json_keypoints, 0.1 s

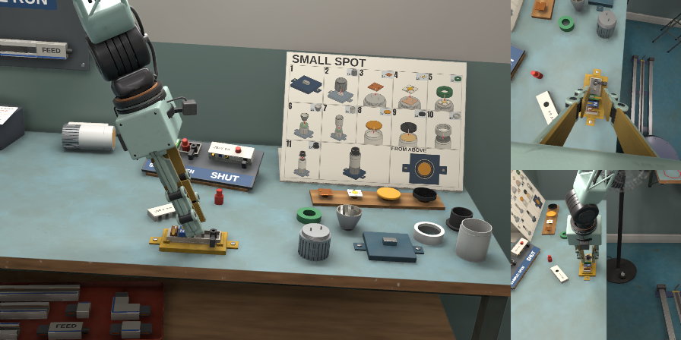R 505 645 58, 39 0 -92, 1 -100 0, 33. Camera 612 -471 688, 0 91 -42, 100 2 6
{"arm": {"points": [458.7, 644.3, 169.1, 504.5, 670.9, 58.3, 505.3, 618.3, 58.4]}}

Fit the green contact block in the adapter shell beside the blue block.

{"arm": {"points": [458.8, 644.1, 163.0, 504.6, 669.1, 52.2, 505.3, 620.1, 52.3]}}
